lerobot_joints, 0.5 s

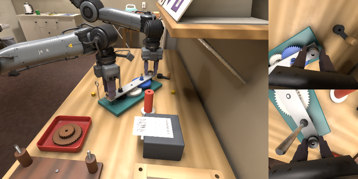R joints 12 8 -42 95 59 -106 127, 417 -103 87, 0 0 -100, 59 -81 0, 34. L joints 38 -2 -12 48 -59 -83 -9, 578 109 75, 0 0 -100, 98 21 0, 37. Torso joints 786. Base. Camera 559 -579 409, -8 84 -54, 100 9 0
{"right_j1.pos": 12.0, "right_j2.pos": 7.9, "right_j3.pos": -42.5, "right_j4.pos": 95.0, "right_j5.pos": 58.8, "right_j6.pos": -106.3, "right_j7.pos": 127.3, "right_grip.pos": 36, "left_j1.pos": 38.4, "left_j2.pos": -1.9, "left_j3.pos": -12.1, "left_j4.pos": 48.2, "left_j5.pos": -59.0, "left_j6.pos": -82.8, "left_j7.pos": -8.5, "left_grip.pos": 39, "t1.pos": 786.2, "forward.pos": 0.0, "left.pos": 0.0, "turn_left.pos": 0.0}

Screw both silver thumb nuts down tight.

{"right_j1.pos": 7.4, "right_j2.pos": 5.4, "right_j3.pos": -35.0, "right_j4.pos": 97.6, "right_j5.pos": 39.3, "right_j6.pos": -103.7, "right_j7.pos": 88.6, "right_grip.pos": 39, "left_j1.pos": 31.4, "left_j2.pos": -5.2, "left_j3.pos": -8.4, "left_j4.pos": 57.7, "left_j5.pos": -32.8, "left_j6.pos": -89.3, "left_j7.pos": 25.1, "left_grip.pos": 39, "t1.pos": 786.2, "forward.pos": 0.0, "left.pos": -0.1, "turn_left.pos": 0.0}
